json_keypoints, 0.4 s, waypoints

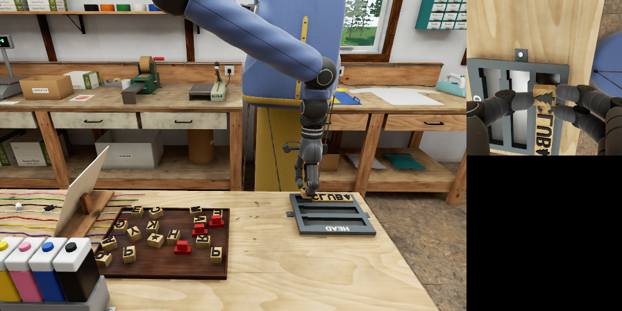R 565 122 55, 12 3 -99, -97 -23 -12, 26, tips 0 -25 159, 15 24 160, -15 24 160. Base. Camera 1360 92 554, -87 -23 -44, -25 97 0
{"arm": {"points": [551.1, 118.8, 174.3, 587.3, 127.8, 57.9, 542.7, 117.1, 52.4], "thumb": [0.0, -24.7, 158.8], "index": [15.2, 23.9, 160.1], "middle": [-15.2, 23.9, 160.4]}, "base": [0.0, 0.0, 0.000]}

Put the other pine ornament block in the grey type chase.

{"arm": {"points": [549.8, 120.4, 164.0, 577.8, 127.3, 46.5, 547.9, 119.8, 43.0], "thumb": [0.0, -19.4, 156.2], "index": [15.2, 19.8, 158.7], "middle": [-15.2, 19.4, 158.7]}, "base": [0.1, 0.1, 0.000]}
